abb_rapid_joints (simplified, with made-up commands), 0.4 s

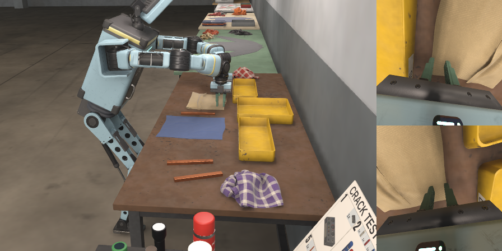R joints 119 18 -108 77 -83 75 -31, 573 -97 19, 0 0 -100, 100 -3 0, 25. L joints 110 19 -93 76 86 -84 -32, 576 93 20, 0 0 -100, -100 -2 0, 26. Torso joints 416. Base. Camera 651 -2140 701, -12 92 -37, 99 12 -1
T_ROB_R: MoveAbsJ [118.8,18.3,-107.6,76.7,-83.1,74.7,-31.4], v10, fine, tool0;
T_ROB_R: g_MoveTo 25.1;
T_ROB_L: MoveAbsJ [110.3,18.9,-93.5,75.5,86.3,-83.9,-31.9], v10, fine, tool0;
T_ROB_L: g_MoveTo 26.0;
Set_torso [415.6];
Set_base [0.0,0.0,0.0];

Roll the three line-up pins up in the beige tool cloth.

T_ROB_R: MoveAbsJ [118.4,18.3,-107.8,76.6,-83.2,74.4,-31.4], v10, fine, tool0;
T_ROB_L: MoveAbsJ [109.8,19.0,-93.6,75.5,86.2,-83.5,-31.8], v10, fine, tool0;
Set_torso [416.8];
Set_base [-0.1,-0.3,0.0];
